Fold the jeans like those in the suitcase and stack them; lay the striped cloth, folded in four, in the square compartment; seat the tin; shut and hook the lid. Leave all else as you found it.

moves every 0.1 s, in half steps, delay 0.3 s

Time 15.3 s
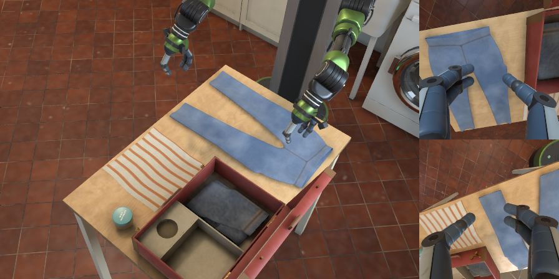C552 R481776547499600499579502561045t500469645i512531647m488531647e536715636 L581776473496600496421495439045t500531645i512468646m488468646e630714567

Lt500504501
hold
hold
R500498503
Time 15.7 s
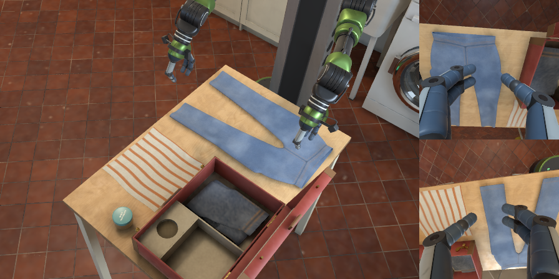C552 R484775539499600500565500576041t500471645i512529646m488529646e535711630 L585775468499600500435499424040t500529645i512471646m488471646e629710563

hold
hold
L501498502
hold
hold
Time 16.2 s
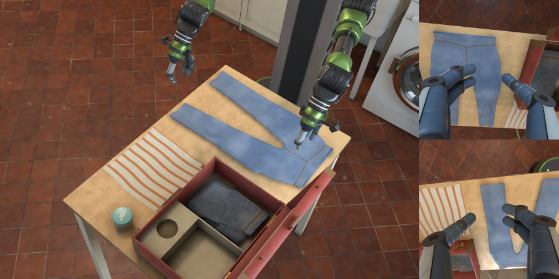C552 R484775538499600500563500577043t500470645i512529647m488529647e534710629 L586775468500600500436500423042t500530645i512471646m488471646e629710562

R502496506
hold
hold
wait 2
R500502503 L500500503
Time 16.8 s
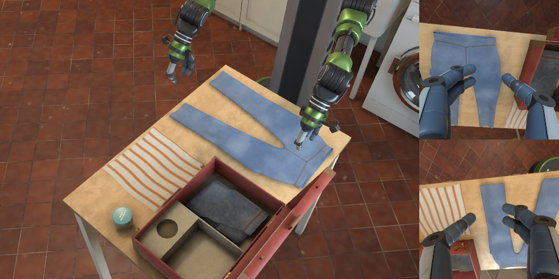C552 R484775538499600500564500577043t500470645i512529647m488529647e534710629 L586775468500600500436500423042t500530645i512471646m488471646e629710562

R501510504e495506494 L500510503e496506495
R501524504e496520495 L500524503e496522495
R501540504e496536495 L501540504e496538495
R500554503e495544494 L501554504e496544495
R500564503e495546491 L500564503e497546492
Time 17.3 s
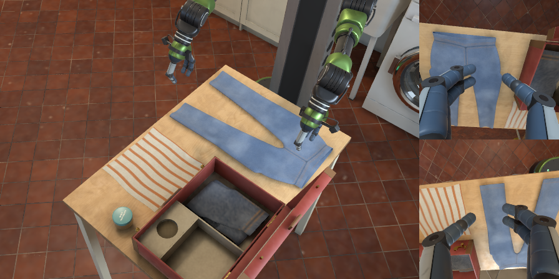C552 R484776538499600500564500577043t500470645i512529647m488529647e534710629 L586776468500600500436500423042t500530645i512471646m488471646e629710562

R500562503e495548494 L500562503e497548492
R501558502e495548494 L500556503e496550495
R501554502e496550495 L501554504e496550495
R502554503e496550495 L501554504e496550495
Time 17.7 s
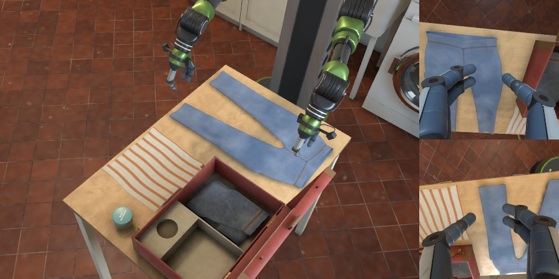C552 R484785538500600500564500577043t500470645i512529647m488529647e534717629 L586785468500600500436500423042t500530645i512471646m488471646e629717562

R501550504e496550495 L501550504e496550495
R501550504e496550495 L501550502e496550495
R500554503e495550494 L501552502e496550495
R500554503e495550494 L501552502e496552495
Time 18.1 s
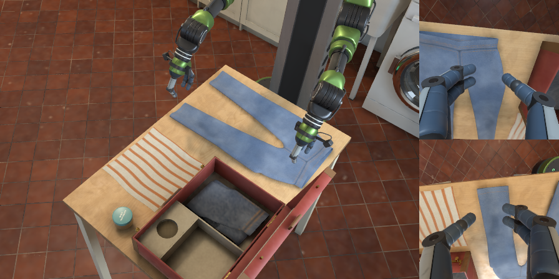C552 R484794538499600500564500577043t500470645i512529647m488529647e534726629 L586795468500600500436500423042t500530645i512471646m488471646e629726562

R500556503e495550494 L500554503e496552495
R500554503e496550495 L500554503e496552495
R500554503e496550495 L501554504e496552495
R501546502e496552495 L501548504e498552497
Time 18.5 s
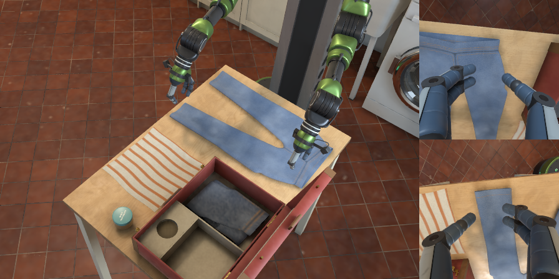C552 R484803538500600500564500577043t500470645i512529647m488529647e534735629 L586803468500600500436500423042t500530645i512471646m488471646e629735562

R501536502e498548497 L501536504e498548497
Re498532497 Le498532497
hold
R501502504
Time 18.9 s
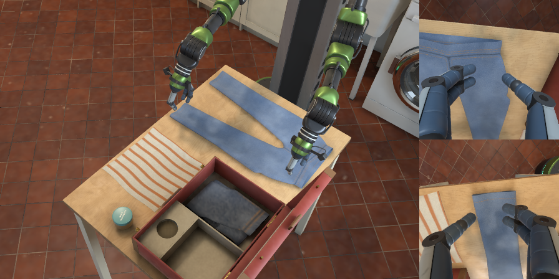C552 R484812538499600500564500577043t500470645i512529647m488529647e534744629 L586812468500600500436500423042t500530645i512471646m488471646e629744562

hold
hold
hold
hold
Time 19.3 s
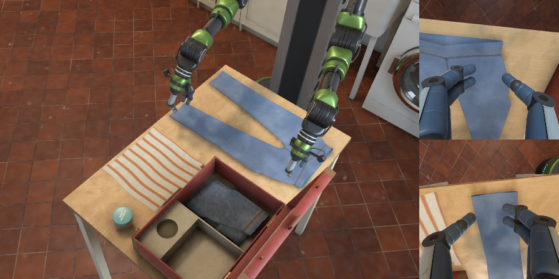C552 R484813538499600500564500577043t500470645i512529647m488529647e534749629 L586814468500600500436500423042t500530645i512471646m488471646e629749562

R501504502 L501504502
R501510502 L501512502
R503522500 L500522503
R502532499 L498530501
R502538499 L500536503
R502538499499500498500 L500538503499498498500
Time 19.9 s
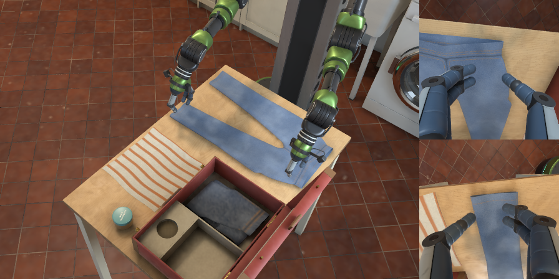C552 R484814538499600500564500577043t500470645i512529647m488529647e534749629 L586815468500600500436500423042t500530645i512471646m488471646e629748562

R503534500 L500532503
R501524502 L500524503
R501514502
hold
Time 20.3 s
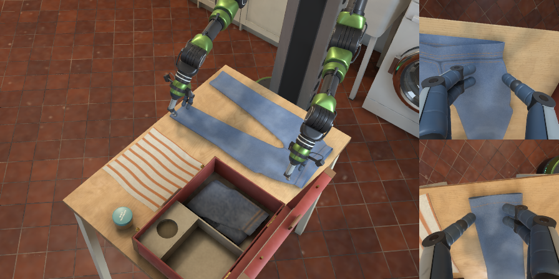C552 R484820538500600500563500577043t500470645i512529647m488529647e534747628 L585820468500600500437500423042t500530645i512471646m488471646e629747561

hold
hold
hold
L501498504
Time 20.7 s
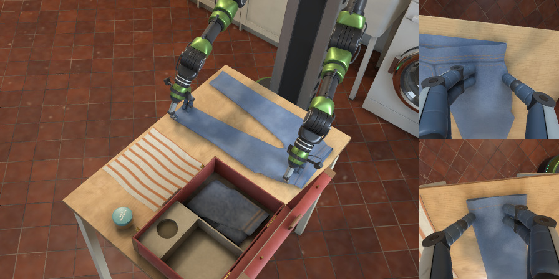C552 R484823537500600500564500577043t500470645i512529647m488529647e533746627 L585823468500600500437500422042t500530645i512471646m488471646e628746560

hold
R501500504 L501500504
R501502504 L501502504
R501504504 L501506502
R500504503 L501506502
R500506503 L501506502
R500506503 L501506504
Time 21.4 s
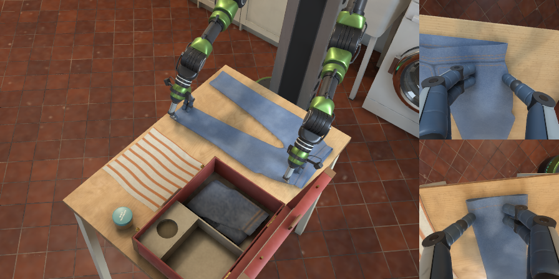C552 R484824537500600500564500577043t500470645i512529647m488529647e533746627 L585824468500600500437500422042t500530645i512471646m488471646e628746560

R501506504 L501506504
R501506504
Li500500501m500500501
R500506503
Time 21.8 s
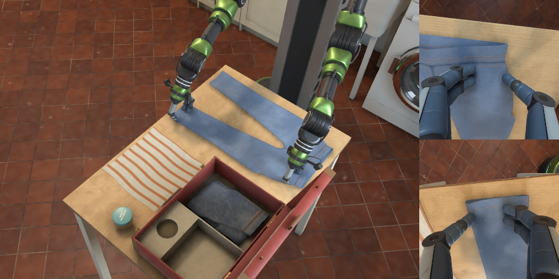C552 R484825537500600500564500577043t500470645i512529647m488529647e533746626 L585825468500600500437500422042t500530645i512471646m488471646e628745559

hold
hold
hold
hold
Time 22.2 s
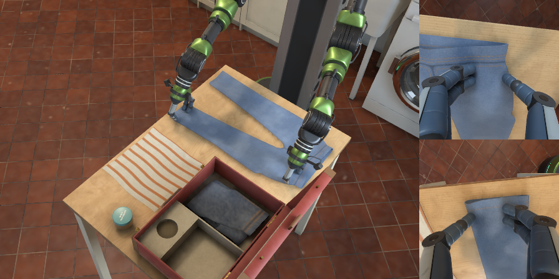C552 R484825537500600500564500577043t500470645i512529646m488529646e533745626 L585825468501600500437500422042t500530645i512471646m488471647e627745559

R500504503503500498500t500501501i500499501 L500506503502500499500
R500504503505500496500 L500506503503500498500
L500504503
R501506504t500502500i500497500m500497500 L501504504503500498500
R503506508t500505499i500495499m500496500 L503504508t500495499i500505499m500505499
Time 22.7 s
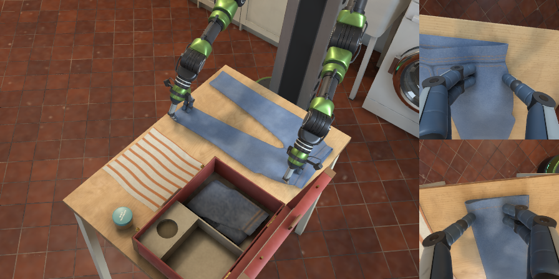C552 R484825537501600500564499577042t500470646i512529647m488529646e532744625 L585825468501600500437501422042t500530645i512471647m488471647e627744558

R505506509t500511497i500491498m500492498 L505504509t500489497i500510498m500510498
R506504511502500499500t500518494i500486496m500487496 L506504511t500481494i500516496m500516496
R507504509t500521492i500483495m500483495 L506504511t500478492i500518495m500519495
R507502509502498499500t500516494i500486496m500486496 L506502508t500482493i500516495m500516495
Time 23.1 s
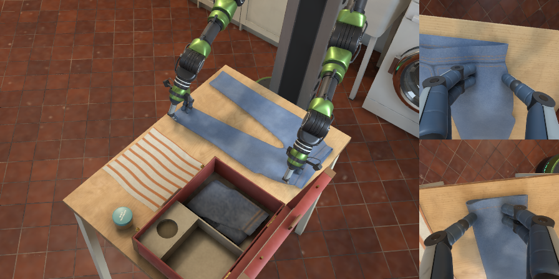C552 R484825537502600501564498577037t500473645i512527647m488527647e532743624 L585825468502600502437503422038t500528645i512472646m488472646e627743557

R507500509t500509498i500490498m500491498 L505500509t500490497i500511497m500510497
R506500511502500499500t500503501i500495500m500496500 L506500508502500499500t500497501i500506500m500505500
R506502511t500502501m500497501 L506502511t500498501i500504500
R506504511t500502501 L506504511t500497501i500504500
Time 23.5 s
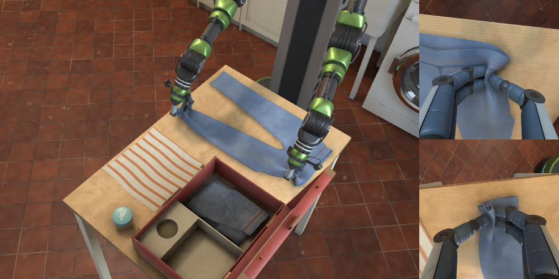C552 R485826538502600502563497577001t500493638i512511642m488511642e532744625 L586826469502600502437503422001t500507638i512489642m488489642e627745559

R506504511t500504499i500495499m500496499 L506504511t500495499i500506498m500506498
R506504511502500499500t500505498i500495499m500495499 L507504509m500506498
R506506511t500508497i500493498m500493498 L509506511t500492497i500509497m500509497
R506506511t500513494i500489496m500490496 L507506509502500499500t500488495i500511496m500511496
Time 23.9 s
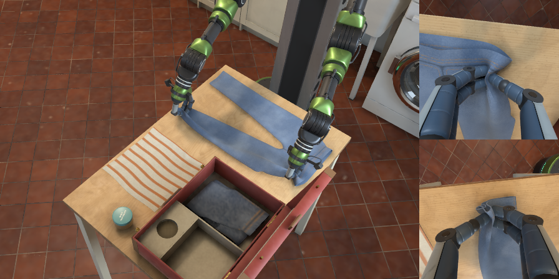C552 R486826539503600503563496577000t500492641i512510643m488510643e533745626 L587826470503600503437504422000t500507640i512490644m488490644e628745559

R506506511i500489496m500489496 L507506509i500511496m500512496
Rt500514494i500488496 Lt500487494i500512495m500512495
Rm500489496 Lt500486494
Rt500514493m500489495 L505506506m500512495
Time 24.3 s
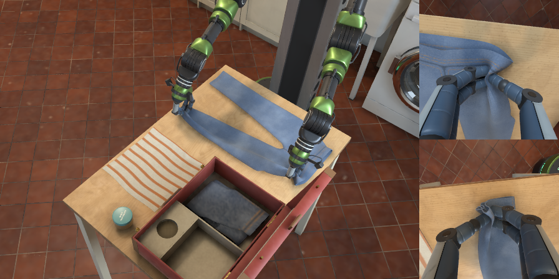C552 R486826540503600503563496577000t500493641i512508643m488509643e533746627 L587826470503600503437504422000t500507641i512491644m488491644e628747560

Rt500515493i500488495m500488495 Li500512495
Lt500486493i500513495
hold
Rt500515492
Lm500513494
R502506506
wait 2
R505494509 L505498509
R507482512 L506490511
R511468514 L507482512501502502500
R515454519500500503500t500515492i500487494 L508472514500502503500
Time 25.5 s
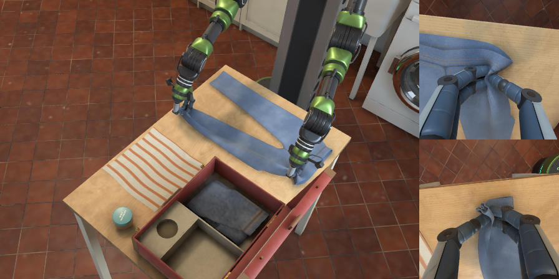C552 R487826540503600503563496577000t500494642i512508644m488508644e534747627 L588825471503600503437504422000t500507641i512491644m488491644e628747561

R520440525498500504500m500487494 L511462517495502504500
R526434533495500507500 L516456523494500505500t500485493i500513494
R535434544491500507500 L522454531491500507500
R546438555486500511500 L528456539486500511500
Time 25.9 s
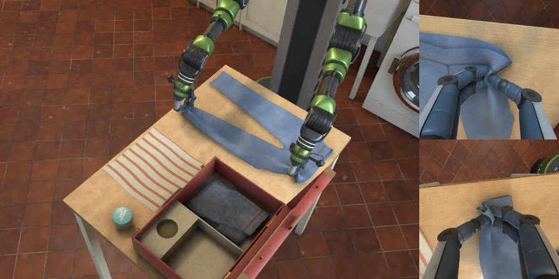C552 R488822542503600503563496577000t500494642i512507644m488508644e536751631 L589824472503600504437505423000t500507641i512491644m488492644e630750563

R555448566481500515500 L533464545481500515500m500514494
R559458571478500517500 L537468550477500519500i500514494
R556468570477500519500 L537476547478500520500t500485492
R551476564477500519500 L532482543478500520500
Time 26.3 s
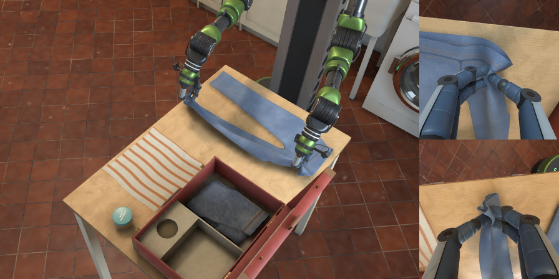C552 R493812547499600499563502577000t500494642i512507644m488508644e542759641 L592817476499600499437498423000t500506642i512491645m488491645e634757572

R542484553480500516500 L526488536480500516500
R535490544481500515500 L524492530481500515500
R529496536484500512500 L520496525484500512500
R524498530487500510500 L515498522487500510500
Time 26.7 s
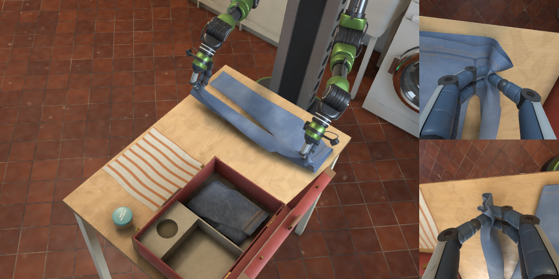C552 R502806558488598486562518576000t500494642i512507644m488508644e552769658 L597813483488598486438482424000t500507642i512492645m488492645e641766586

R516498520 L511498514
R510498513 L506496508495500504500
hold
L500498503
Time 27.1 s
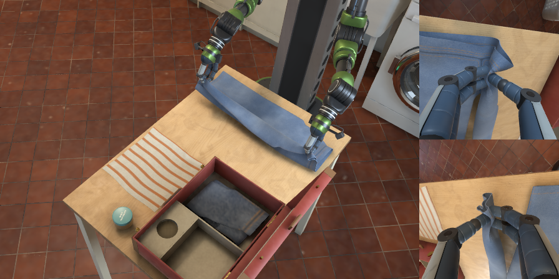C552 R507805564481595477561530574000t500494642i512507644m488508644e557772670 L600812487481596477439471426000t500507642i512492645m488492645e645770595

R500500503
hold
hold
hold
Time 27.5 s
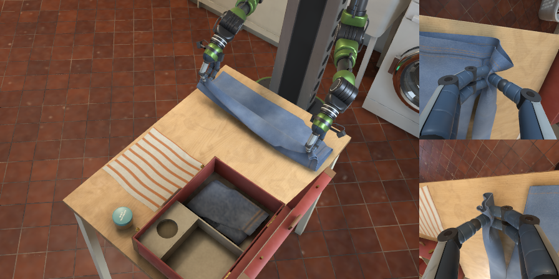C552 R508805565480595476560532573000t500494642i512507644m488508644e558772672 L601812487480595476440468427000t500507642i512492645m488492645e646770597

L501498504
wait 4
R506506511495500504500 L505500506495500504500
R512512518491500507500 L510502513492500506500
R520520528486500511500 L515506519486500511500
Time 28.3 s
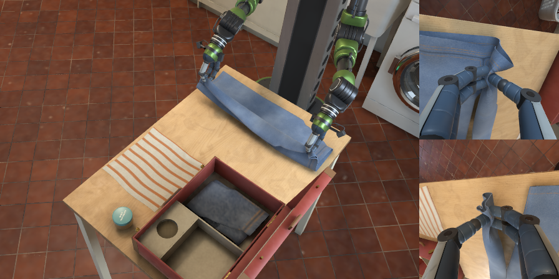C552 R508805565480595476560531573000t500494642i512507644m488508644e558773672 L601812488480595476440468427000t500507642i512492645m488492645e646770598

R525524534481500515500 L518508526483500514500
R529532543477500519500 L521510529478500517500
R534538549473500521500 L525514534473500521500
R539542556470500524500 L526520536470500524500
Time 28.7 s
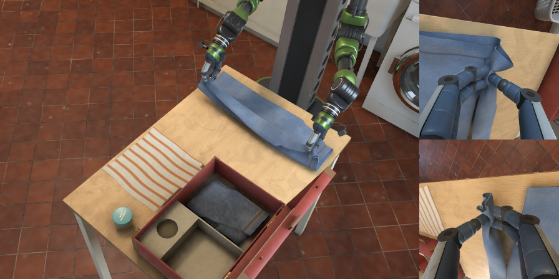C552 R510807567476593471559537572000t500494642i512507644m488508644e560773676 L602812489476593471441463429000t500507642i512492645m488492645e647771601

R543542558467498526500 L530522538467498526500
R543542558467498526500m500488495 L529524536467498526500
R542538553469498525500 L529524533469498525500
R539532546472498522500 L525522528472498522500
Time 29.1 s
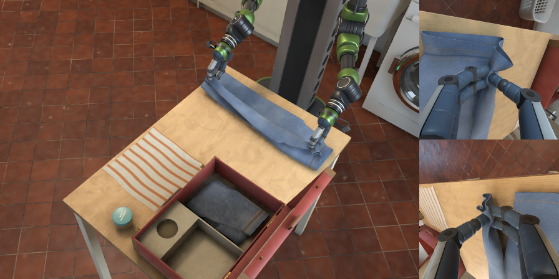C552 R515813575465584459554554564000t500494642i512507644m488508644e564774691 L605815494465584459446446435000t500507642i512492645m488492645e651773612

R533524538475498520500 L523520523475498520500
R525518531478498517500 L518516519480498516500
R520514525483498514500 L514512514483500514500m500514494
R514506517 L509508511489500509500
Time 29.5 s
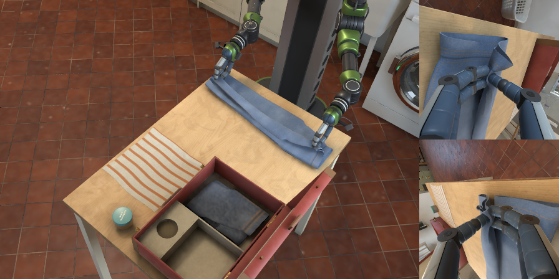C552 R521819583455571446545570555000t500494642i512507644m488508644e566772705 L609818499455571446455430445000t500507642i512492645m488492645e653774622

R509504511494498505500
R504500505 Lt500484492i500514494
L501498502
Lm500514493
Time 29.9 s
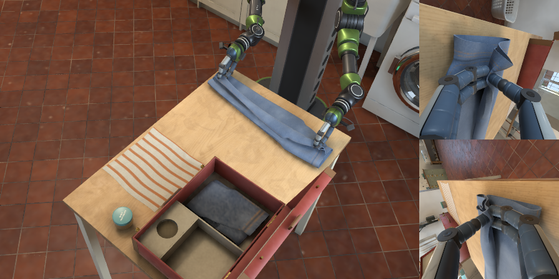C552 R524821586451563440539578549000t500494642i512507644m488507644e565771709 L611821501451563440460422451000t500507642i512492645m488492645e653774625

hold
L502498503
R502498506 L504498505
R505498509 L506498508
R507498512 L509498511
R510498513i500488495 L510496513
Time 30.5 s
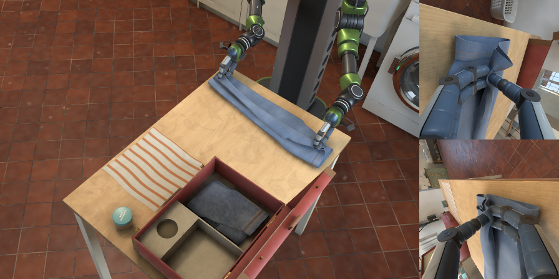C552 R524821586450562439539579548000t500494642i512507644m488507644e565771710 L611821501450563440460422452000t500507642i512492645m488492645e653774625

Rt500508496i500494497m500493497 Lt500491495i500508496m500508496
R506496508t500496502i500504501m500504501 L506496508t500503501i500498500m500498500
Rt500487503i500511502m500511502 Lt500513503i500490501m500490501
R504496505t500487503i500511502m500510502 L504496505t500512504i500491502
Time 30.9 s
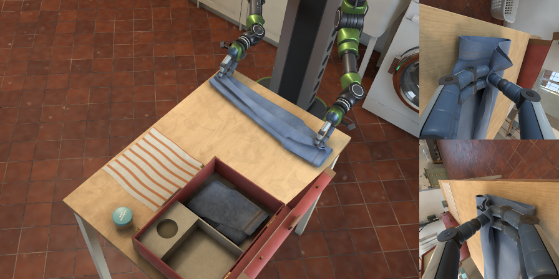C552 R525821588450562439539579548000t500494642i512507644m488507644e565770711 L613821502450563440460422452000t500507642i512492645m488492645e653774626

R504494505t500486503i500512502m500511502 L502494506t500515502i500488501m500488501
R504494505t500493501i500506501m500506501 L502494506t500507501i500494501m500494501
R503492508t500493500i500507500m500507500 L503492508t500507500i500493500m500493500
R505494509t500496500 L506492508i500495500m500495500
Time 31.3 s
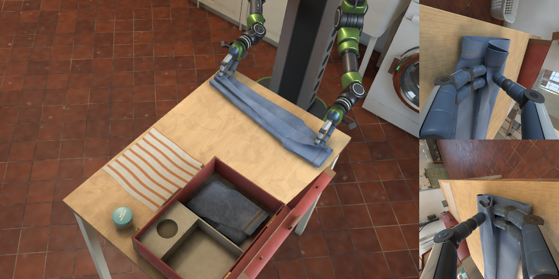C552 R526820588450562439539579548014t500484644i512515646m488515646e564770712 L613820503450563440460422452014t500516645i512485646m488485646e653774627

R507494512t500494500i500506500m500506500 L509492511t500505500i500494500m500494500
R512492516i500505500m500505500 L512492516t500504500i500495500
R517490522t500495500i500506500m500506500 L517490522t500505500i500495500m500495500
R524488527i500504500 L522488528i500496500
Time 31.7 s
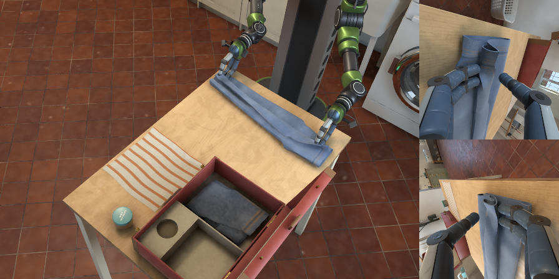C552 R526819589450562439539579548032t500475645i512524646m488523646e564770713 L614819504450563440460422452032t500525646i512476646m488476646e653774628

R527484534 L527484534
R530478538 L530478538
R530474538 L530474540
R529472536 L527470537
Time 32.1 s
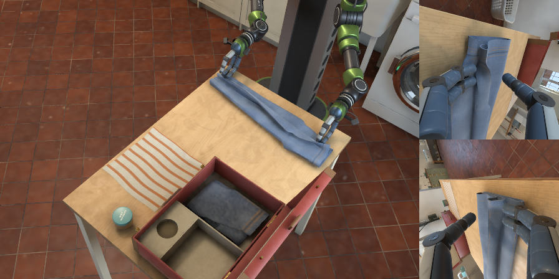C552 R529818592450562439539579548043t500469646i512530647m488530646e563769716 L616818507450563440460422452043t500531646i512471647m488471647e653773632

R524474530 L522474531
R517478522 L516478520
R510484513 L510486513
hold
